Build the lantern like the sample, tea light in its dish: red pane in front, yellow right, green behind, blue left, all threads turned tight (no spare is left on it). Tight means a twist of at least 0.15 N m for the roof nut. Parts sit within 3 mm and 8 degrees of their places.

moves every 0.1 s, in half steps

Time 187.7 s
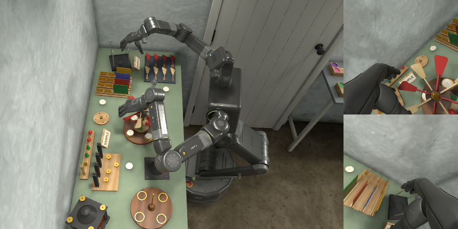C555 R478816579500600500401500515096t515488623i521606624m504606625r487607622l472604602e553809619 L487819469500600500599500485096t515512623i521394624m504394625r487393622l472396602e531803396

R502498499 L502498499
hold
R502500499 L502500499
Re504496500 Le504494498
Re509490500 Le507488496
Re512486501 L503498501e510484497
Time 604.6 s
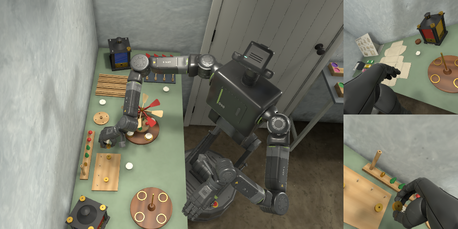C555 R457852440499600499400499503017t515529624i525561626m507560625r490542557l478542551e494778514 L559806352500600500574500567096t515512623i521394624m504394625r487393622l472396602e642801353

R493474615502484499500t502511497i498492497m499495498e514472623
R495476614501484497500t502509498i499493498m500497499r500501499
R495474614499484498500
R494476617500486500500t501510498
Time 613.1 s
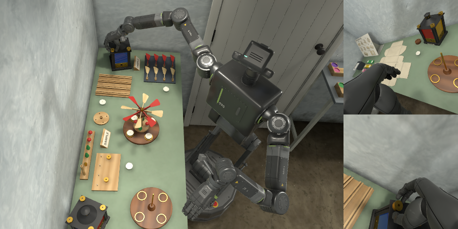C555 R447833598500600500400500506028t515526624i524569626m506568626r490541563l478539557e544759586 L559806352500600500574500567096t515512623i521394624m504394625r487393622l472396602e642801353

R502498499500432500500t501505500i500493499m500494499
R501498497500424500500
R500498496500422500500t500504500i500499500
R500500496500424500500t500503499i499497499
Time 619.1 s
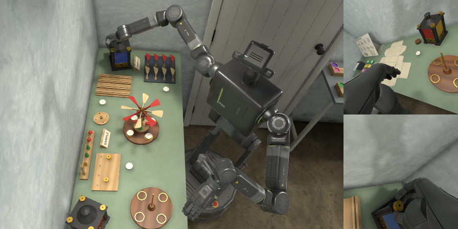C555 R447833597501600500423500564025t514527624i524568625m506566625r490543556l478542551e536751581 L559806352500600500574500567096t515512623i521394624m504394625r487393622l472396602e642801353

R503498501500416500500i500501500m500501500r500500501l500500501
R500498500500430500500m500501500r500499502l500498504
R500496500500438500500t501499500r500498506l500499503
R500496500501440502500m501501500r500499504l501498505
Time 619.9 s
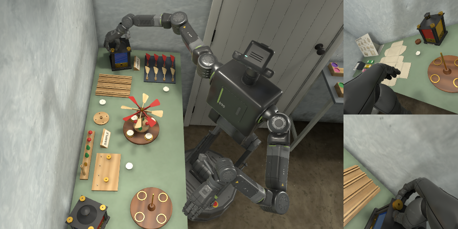C555 R447834598501600500403500475021t515529624i524566626m507565625r490540565l479539559e542766586 L559806353500600500574500567096t515512623i521394624m504394625r487393622l472396602e642801353

R498498496500422500500t500501500i500499500m499500500
R501498497500428500500t501509497i499495498m499496498r500500499l500500499
R501496497501472502500t502520493i498489496m499491496r500500497l500500497
R501494497503524501500t503527489i498486495m500488495l501500497
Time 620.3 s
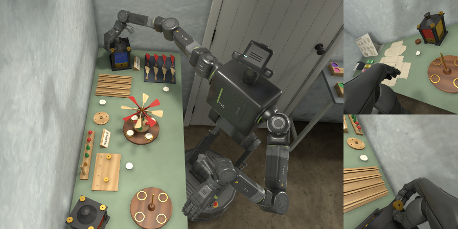C555 R446834598500600499417500445016t515531623i524564625m506561623r490540564l478539558e532772580 L559807352500600500574500567096t515512623i521394624m504394625r487393622l472396602e642801353

R504494498503560501500t503530487i498485495m500489495r500500497
R504492498503574501500m500490496r500500497l501501498
R501492497501576502500t503525491i498486496m500491497l501500498
R501492497501572502500t502519493i498488496m500492497r500500497l500500498
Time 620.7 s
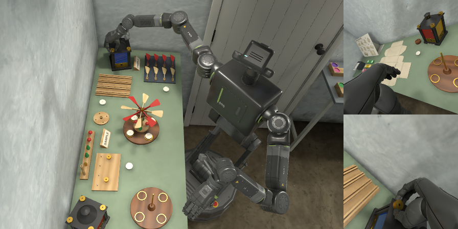C555 R447834598500600501401501485015t515533623i525564625m506562624r490540561l479540555e543765586 L559806353500600500574500567096t515512623i521394624m504394625r487393622l472396602e642801353

R500492496498568501500r500501497l500500498
R500494496498566501500t501513496i497492498m500495498l500500498
R500494496498562501500t501511497i498493498m500496499r500501498l500501498
R500494496500562500500t502510497i498494498m500497499r500501498l500501498
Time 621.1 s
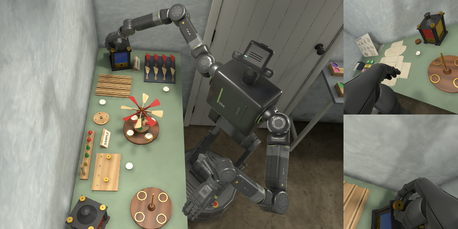C555 R447834597500600500406500535017t514531624i524564625m506562625r490541558l479540553e541751583 L559806352500600500574500567096t515512623i521394624m504394625r487393622l472396602e642801353

R500494496500562500500t503509498
R500494496500576500500t503510497i499494498r500501499l500501499
R500494496500592500500t503511497
R498494496501606502500t502505498i499497499m500498499
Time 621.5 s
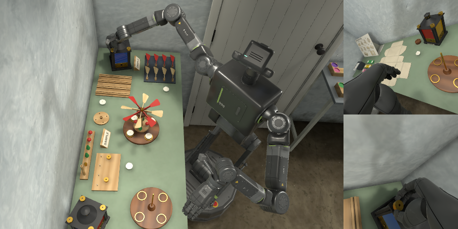C555 R447834597501600500439500579017t514531624i524563625m506562625r490542556l478541551e534748579 L559806353500600500574500567096t515512623i521394624m504394625r487393622l472396602e642801353

R498494496501612502500t500499500i499500500m500499500l500499500
R501494497500560500500i500501500m500501500r500499500
R501496497499474498500t501499500i500502500m500502500
R504498500499412498500t501498500i500503500m500502499
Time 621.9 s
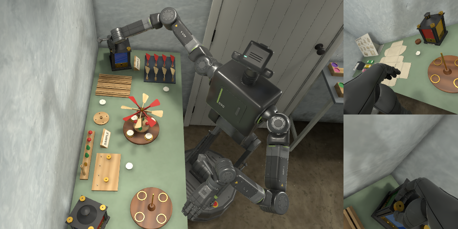C555 R446833597501600500453500588021t513529624i524565625m506565625r490541556l478540551e529752577 L559807352500600500574500567096t515512623i521394624m504394625r487393622l472396602e642801353

R506496499500392500500t501497500i500504500m500503500
R506498499500402500500
R503498501498420501500i500501500m500501500
R498498501499432503500m500501500r500500503l500500503
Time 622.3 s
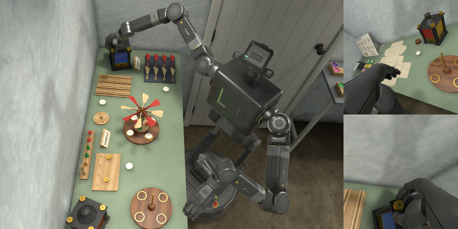C555 R447833597501600500410501543026t514526624i524568625m506567625r491541556l478540551e537747580 L559806352500600500574500567096t515512623i521394624m504394625r487393622l472396602e642801353

R498496501501440502500t501499500r500499503l501499503
R500496500502442499500r500499507l501499506
R502496499502438499500
R504498498500434500500
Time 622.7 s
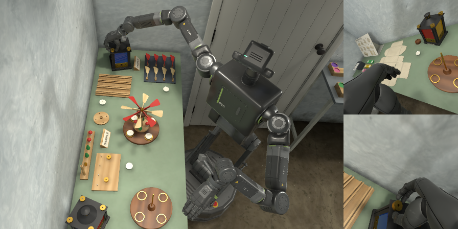C555 R447833598500600500400500503027t515526624i524568625m507568625r491540563l479539557e542756585 L559806352500600500574500567096t515512623i521394624m504394625r487393622l472396602e642801353

R501500497500428500500r500500502l500500502
R498498496500424500500t500501500i500498500m500498500r499500502l500500502
R498498496500424500500t500504500i500496500m500495500
R500498496500426500500i500496500
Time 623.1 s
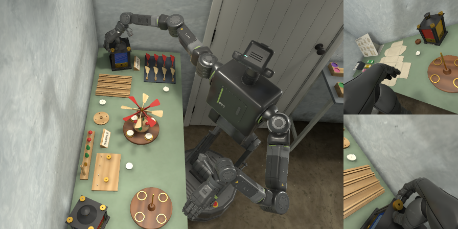C555 R447834598500600499411500454023t515528624i524566625m507565625r490540565l478539559e538769584 L559806353500600500574500567096t515512623i521394624m504394625r487393622l472396602e642801353

R500496496501440502500i500498500m500496500
R501492497501468502500t500503500i500501500m499500500
Ri499498499m500498499
Rt502516496i499491498m500493497r500501498l501500498
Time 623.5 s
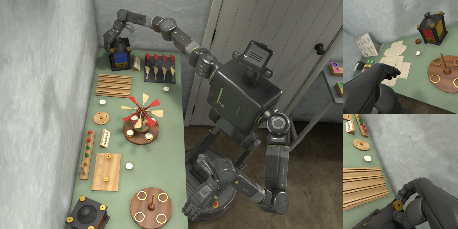C555 R446833598500600499423499437020t515529624i524565625m506563625r490540566l478539560e529771578 L559806352500600500574500567096t515512623i521394624m504394625r487393622l472396602e642801353

Rt503527489i498485495m500487494r500500497
R501498497502504499500t503530487i498484494m499485493l501500497
R503500496502524499500t503528489i497485495m499486494r500500497
R504498498502548499500t502525490m499487495r500500497l501500497
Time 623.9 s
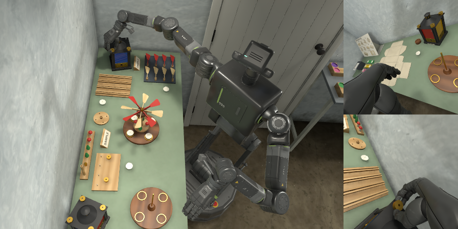C555 R446834597500600500416500445015t514532624i524562625m506561624r490540562l479539556e531771580 L559806352500600500574500567096t515512623i521394624m504394625r487393622l472396602e642801353

R504496498500566500500t503524491i498488496m500490496
R504496498500574500500t503520493i498489497m500491497r500501497l500500498
R504496498501578502500t503517494i499491497m500492497l500500498
R503496496501574502500t503514496i498492498m500493498r500501497l500500498
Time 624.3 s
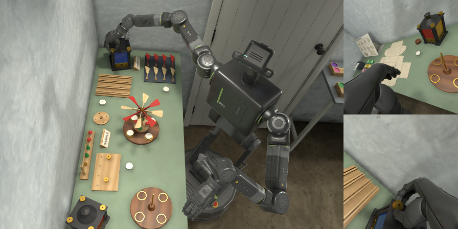C555 R447833597500600500400500492016t514532624i524563625m506561625r490541559l479539554e542763586 L559806352500600500574500567096t515512623i521394624m504394625r487393622l472396602e642801353

R501496497501568502500t502511497i498493498m500494498l500501498
R501496497500564500500t502510497r500501498
R500498496500562500500t502509497i499494498m500495498l500501499
R500498496500560500500r500501499l500501499
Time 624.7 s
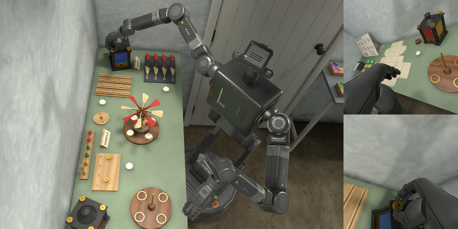C555 R447833597500600501407500536017t515530624i524563625m506561625r490541557l478541552e539749582 L559806352500600500574500567096t515512623i521394624m504394625r487393622l472396602e642801353

R502498495500560500500t501511497r500501499l500501499e471478479
R502498495498574501500t502515496i498492498m500493497r500502499
R500498496498590501500t502516496e470522488
R500496496500604500500t501507498i499496499m500496498r499500500
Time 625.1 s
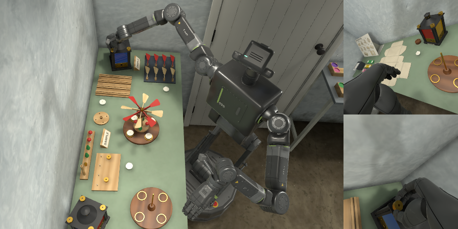C555 R447833597500600500438500578016t514531624i524563625m507562625r490543556l478541551e533747578 L559806352500600500574500567096t515512623i521394624m504394625r487393622l472396602e642801353

R498498496500612500500t500499500i501500500m499500500r500499500
R501498497500562500500t501499500i500501500m500501500
R501498497500476500500t501499500i500503500m500502500
R504496498500412500500t501498500i500503500m500502500
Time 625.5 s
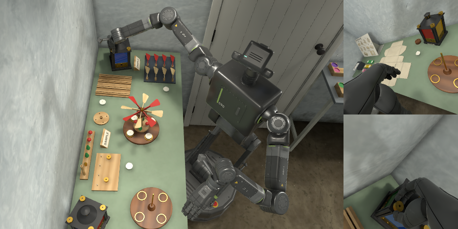C555 R446834597500600501453500589021t514528624i524565625m506564625r490542556l478541551e529752576 L559807352500600500574500567096t515512623i521394624m504394625r487393622l472396602e642801353

R506496499500394500500t501497500i500504500m500503500
R506496499500404500500i500502500
R502498499500420500500t500499500
R498496501500432500500i500501500m500502500r500500503l501498502e529522521
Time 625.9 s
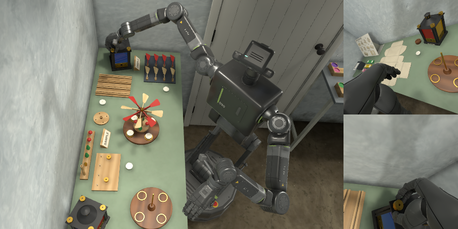C555 R447834597500600500410500544026t515526624i524567625m506566625r490542556l478541551e536746580 L559806352500600500574500567096t515512623i521394624m504394625r487393622l472396602e642801353

R498496501500440500500r500499504l501497503
R500498500500442500500t500499500r500497504l501499505
R502498499500440500500m500501500r500499505l500500504
R504498498500436500500t500502500i499498500m500498500r500499507l500500506
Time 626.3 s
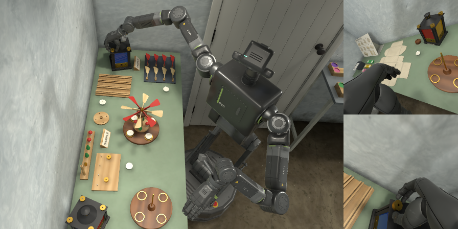C555 R447833598500600500400500505028t515526624i524568625m506568625r490540562l478539556e542756585 L559806352500600500574500567096t515512623i521394624m504394625r487393622l472396602e642801353

R501498497500428500500t500505500i499495500m500495500
R500498496500422500500
R498498496500422500500t500504500i500499500m500496500
R501500497500424500500t501505499i500496499m500498499r500501499l500500499
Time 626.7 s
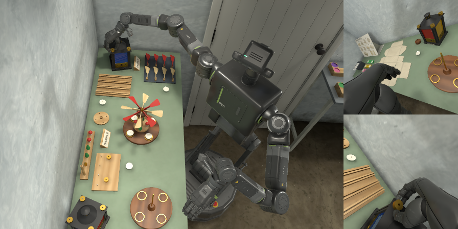C555 R447834598500600499411500455020t515530624i524566626m506563625r490540566l479539560e538769584 L559806353500600500574500567096t515512623i521394624m504394625r487393622l472396602e642801353

R501496497501452502500t502515495i499491497m500493497r500500497l501500497
R503494496503504501500t503525490i498485495m500489495
R504496496502550499500t502522491i498488496m500491496r500500497l501501497
R505494497502572499500t502522491r500500497l501500497
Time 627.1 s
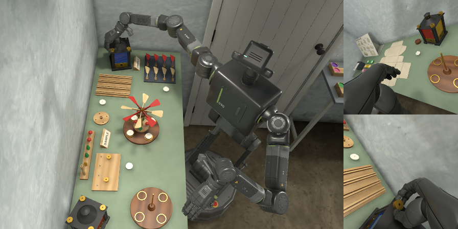C555 R447834598501600500410500456015t515533623i524564625m506562624r491540563l479539557e537769583 L559806352500600500574500567096t515512623i521394624m504394625r487393622l472396602e642801353

R503494496501578502500t503522491i498488496r500500497
R501492497501576502500t504521492m499490495r500500497l500500498
R500492496501570502500t504520493m499491496r500500497l500500498
R500492496501564502500t503519493i497489496l500500498
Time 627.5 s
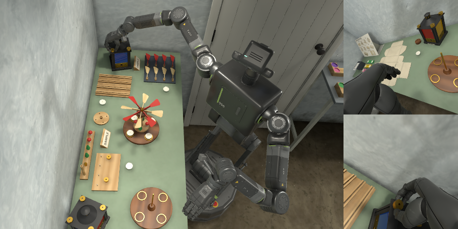C555 R447834597500600501401500511015t515533623i524564625m505561624r491540559l479539554e543757585 L559806352500600500574500567096t515512623i521394624m504394625r487393622l472396602e642801353

R500492496501562502500t503518494i498490497m500493497r499501497l500501498
R498494496498560501500t503517494
R498494496498560501500m501494497l500501499
R500494496500568500500t503517494i498491497r500501499l500501499e474492484
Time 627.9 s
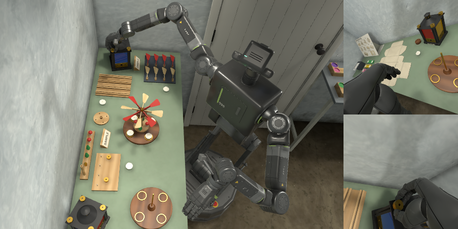C555 R447834597500600500414500550016t514532623i524564625m506562624r490541557l479540552e537746579 L559806352500600500574500567096t515512623i521394624m504394625r487393622l472396602e642801353

R500494496500584500500t503516494
R498494496500600500500t502511497i498494499m500496499
R498494496501612502500t501502500i500499500m500499500
R499494498501592502500t501500500i500501500m499500500r500499500l500499501
